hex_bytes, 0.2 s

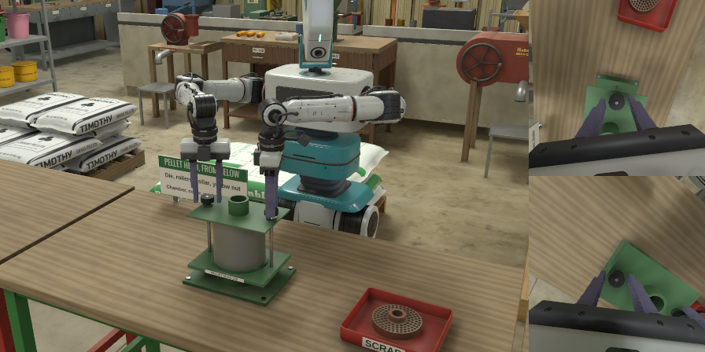R -162 649 1481, 0 100 0, 100 0 -2, 52. L 14 642 1393, -1 100 0, -12 0 -99, 52. Base. Camera 879, 0 37 93, 100 1 0

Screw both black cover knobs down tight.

8008008007F780828A9757FF8008007F981728B977800800800
